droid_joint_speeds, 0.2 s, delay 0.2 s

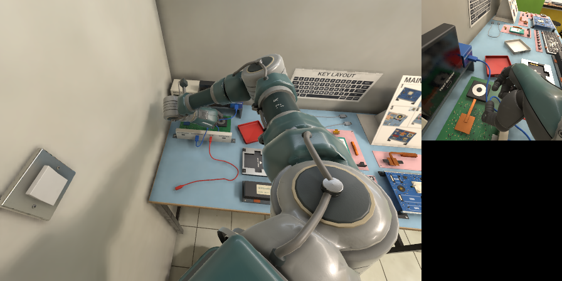R joints 72 47 -107 79 -125 99 11, 514 -422 102, 30 -42 -86, -76 -65 5, 10, tips 17 29 107, 18 66 108, 6 43 74, -10 40 66, -22 39 60. Torso joints 809. Base. Head -42 55. Camera 107 -53 720, 42 -38 -82, -67 -74 0

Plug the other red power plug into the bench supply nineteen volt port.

[0.00, 0.00, 0.00, 0.01, 0.00, 0.01, 0.00, 0.89, 0.000, 0.000, 0.000, 0.000, 0.000, 0.000, 0.000, 0.000, 0.000, 0.000, 0.000, 0.000, 0.000, 0.000, 0.000, 0.000, 0.000, 0.000, 0.00, 0.00, 0.00]
